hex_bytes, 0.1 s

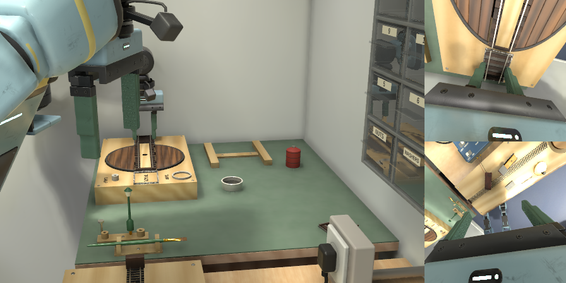R -124 197 640, 0 100 0, -25 0 -97, 110. L -192 453 1448, 0 100 0, -99 0 -14, 42. Base. Camera 1316, 0 31 95, 100 0 0

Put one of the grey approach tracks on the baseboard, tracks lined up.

80080080080080080000080A7E77E08027FD8108C4800800800
